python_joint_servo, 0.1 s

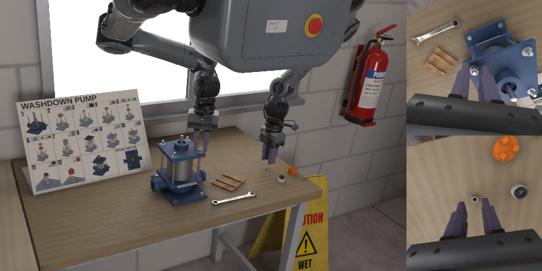R joints 60 50 -123 81 -32 -11 31, 350 -382 827, 0 0 -100, -100 0 0, 28. L joints 62 1 -106 88 -73 -27 145, 306 -49 956, 0 0 -100, 53 85 0, 20. Torso joints 646. Base. Camera -747 577 1570, 78 -47 -42, -48 -87 9
right.servo_j([1.044, 0.868, -2.140, 1.415, -0.563, -0.200, 0.546])
right.gripper.move(0.028)
left.servo_j([1.087, 0.022, -1.847, 1.542, -1.269, -0.477, 2.527])
left.gripper.move(0.020)
torso.move(0.646)
base.move(0.000, 0.000, 0.000)

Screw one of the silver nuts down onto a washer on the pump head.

left.servo_j([1.087, 0.022, -1.847, 1.543, -1.269, -0.478, 2.525])
left.gripper.move(0.010)
